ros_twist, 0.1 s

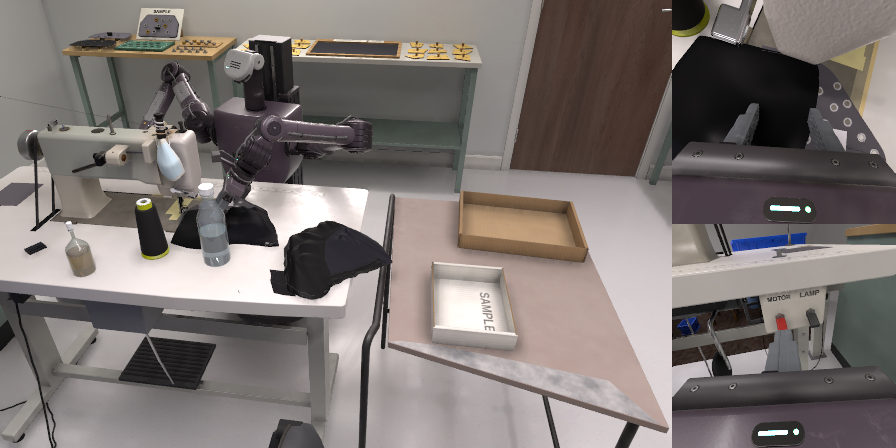R 363 -506 687, 99 1 -14, 1 -100 0, 0. L 555 115 787, 26 -56 -79, -91 -42 0, 60. Base. Camera 1618 838 1528, -80 -27 -54, -32 95 0

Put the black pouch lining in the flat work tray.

right_twist: {linear: {x: 0.000, y: 0.000, z: 0.000}, angular: {x: 0.00, y: 0.00, z: 0.00}}
right_gripper: {position: 0.000}
left_twist: {linear: {x: -0.003, y: 0.000, z: -0.018}, angular: {x: 0.00, y: 0.00, z: 0.00}}
left_gripper: {position: 0.060}
cmd_vel: {linear: {x: 0.000, y: 0.000}, angular: {z: 0.00}}
